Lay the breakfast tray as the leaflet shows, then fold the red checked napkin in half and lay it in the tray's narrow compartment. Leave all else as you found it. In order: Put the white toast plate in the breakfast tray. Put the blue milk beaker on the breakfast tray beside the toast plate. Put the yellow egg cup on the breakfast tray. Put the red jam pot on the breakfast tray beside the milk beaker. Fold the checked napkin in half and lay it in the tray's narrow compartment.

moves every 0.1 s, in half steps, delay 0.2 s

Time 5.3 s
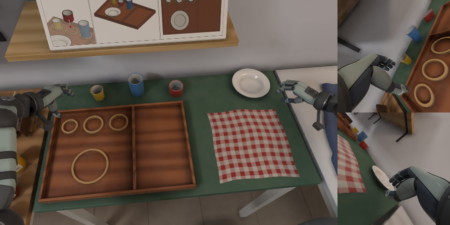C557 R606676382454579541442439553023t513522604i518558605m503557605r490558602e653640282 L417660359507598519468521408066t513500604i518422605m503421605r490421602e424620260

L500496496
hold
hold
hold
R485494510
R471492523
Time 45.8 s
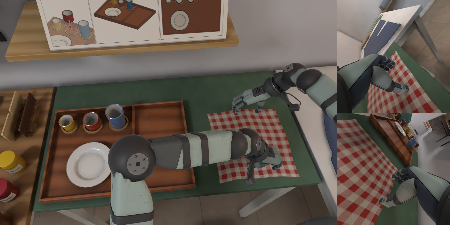C557 R572677365499600500400499496064t512501604i518577605m503577605r490578602e618617302 L573677313500600500401500489064t513499605i518423605m503422606r489422602e484607292

R507524493 L495526506
R505528492 L496530504
R503524494 L496526502500498500500
R500520496 L498522500
R498518498e499518510 L498518498
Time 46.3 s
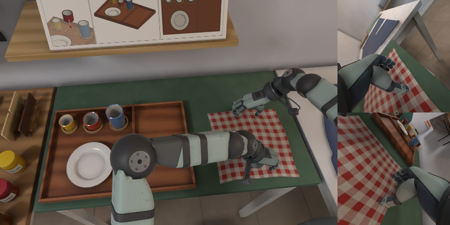C557 R573682365499600500400499496064t512501604i518577605m503577605r490578602e620618302 L572682314500600500401500489064t513499605i518423605m503422606r489422602e484609293

R498512498e499516508 L498512498
L498504498
hold
hold
Rt501500501 L498502500
Rm500501501 L498504500
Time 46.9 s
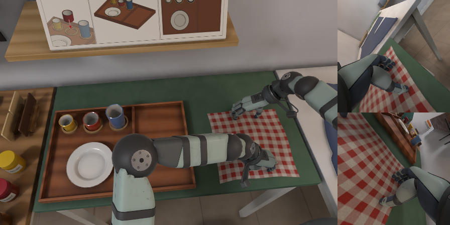C557 R573685364499600500400499496064t512501604i518577605m503577605r490578602e621621303 L572686314500600500401500488064t513499605i518423605m503422606r489422602e485611295

L500504498
Rt501501500
Rm500502500 L498502498
Rt501502500i500498500m500499500r500498500
Rt501508501i500495501m500496500r500494500 Lt500499500m500499500
Rt501510501i500494501r500493500 L498504498
Rt500507501i500497500 L498508498
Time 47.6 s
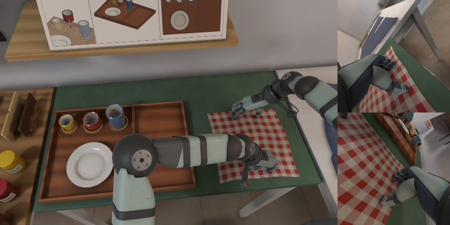C557 R573685365499600500400499496063t512501605i518576605m503577605r490577602e621621303 L572686315500600500401500488064t513499605i518423605m503423605r489422602e485611295

Rt500505500m500498500
hold
Rt501503500i500501500
Rt501502500r500499500 Lt500498500
Rt501504500i500499500m500499500 Li500504501m500501501r500501500
R494502497t501512500i500495500m500496500 L500506498t500494500i500507500m500505500r500505500
R492502497t501522498i499490499m500494499r500499500 L502504498
R490502497t502526497i499487499m500492499r500498500 L504504498t500494500i500505500m500505500r500505500
